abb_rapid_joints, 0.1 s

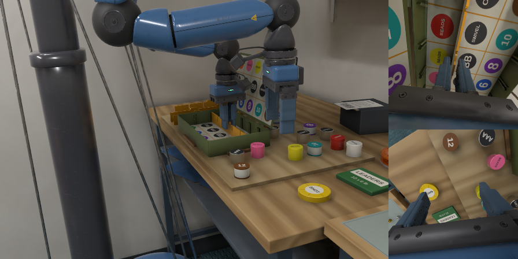R joints 15 -18 114 0 -96 -2, 315 -280 137, 0 0 -100, 22 97 0, 94. L joints -38 -6 86 0 -81 129, 322 25 45, 0 0 -100, -100 -1 0, 14. Torso joints 837. Base. Camera -80 -958 376, 27 91 -31, 95 -31 -6
T_ROB_R: MoveAbsJ [15.1,-17.8,113.8,-0.2,-96.1,-2.2], vmax, fine, tool0;
T_ROB_R: g_MoveTo 94.0;
T_ROB_L: MoveAbsJ [-38.2,-5.7,86.4,-0.1,-80.8,129.0], vmax, fine, tool0;
T_ROB_L: g_MoveTo 14.1;
Set_torso [836.6];
Set_base [0.0,0.0,0.0];

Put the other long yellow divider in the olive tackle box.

T_ROB_L: MoveAbsJ [-38.3,-6.1,88.8,-0.1,-82.8,129.0], vmax, fine, tool0;
Set_base [0.0,0.1,0.0];
